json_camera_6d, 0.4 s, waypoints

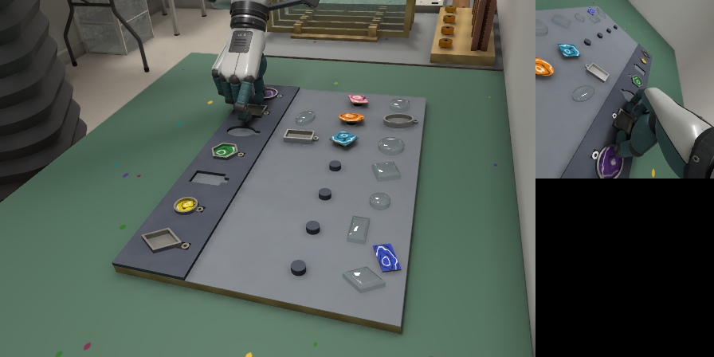R -25 -111 783, 8 81 58, -31 57 -76, 26, tips 16 18 107, 17 74 108, 6 45 65, -10 42 57, -22 41 52. Base. Camera 380, -8 -81 -59
{"arm": {"position": [-0.025, -0.111, 0.783], "rotation": [0.947, 0.120, -0.298, -0.311, 0.574, -0.757], "gripper": 0.026, "thumb": [0.016, 0.018, 0.107], "index": [0.017, 0.074, 0.108], "middle": [0.006, 0.045, 0.065], "ring": [-0.010, 0.042, 0.057], "little": [-0.022, 0.041, 0.052]}, "base": [0.000, 0.000, 0.000]}

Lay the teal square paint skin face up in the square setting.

{"arm": {"position": [-0.025, -0.123, 0.773], "rotation": [0.949, 0.116, -0.292, -0.303, 0.576, -0.759], "gripper": 0.026, "thumb": [0.016, 0.019, 0.107], "index": [0.016, 0.074, 0.108], "middle": [0.006, 0.044, 0.071], "ring": [-0.010, 0.041, 0.063], "little": [-0.021, 0.040, 0.057]}, "base": [0.000, 0.000, 0.000]}
